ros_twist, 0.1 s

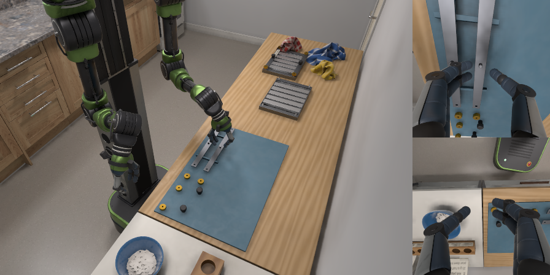R 343 -365 1035, 0 0 -100, -23 97 0, 39, tips 0 -28 145, 12 27 147, -12 27 147. L 434 94 918, 0 0 -100, 99 17 0, 31, tips 0 24 146, 12 -24 147, -12 -24 147. Base. Camera 956 -752 1904, -42 59 -69, 82 58 0

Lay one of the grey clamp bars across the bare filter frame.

right_twist: {linear: {x: 0.000, y: 0.000, z: 0.000}, angular: {x: 0.00, y: 0.00, z: 0.00}}
right_gripper: {position: 0.039}
right_thumb: {thumb_x: 0.000, thumb_y: 0.000, thumb_z: 0.000}
right_index: {index_x: 0.000, index_y: 0.000, index_z: 0.000}
right_middle: {middle_x: 0.000, middle_y: 0.000, middle_z: 0.000}
left_twist: {linear: {x: -0.002, y: -0.001, z: -0.013}, angular: {x: 0.00, y: 0.00, z: 0.00}}
left_gripper: {position: 0.031}
left_thumb: {thumb_x: 0.000, thumb_y: 0.000, thumb_z: 0.000}
left_index: {index_x: 0.000, index_y: 0.000, index_z: 0.000}
left_middle: {middle_x: 0.000, middle_y: 0.000, middle_z: 0.000}
cmd_vel: {linear: {x: 0.000, y: 0.000}, angular: {z: 0.00}}
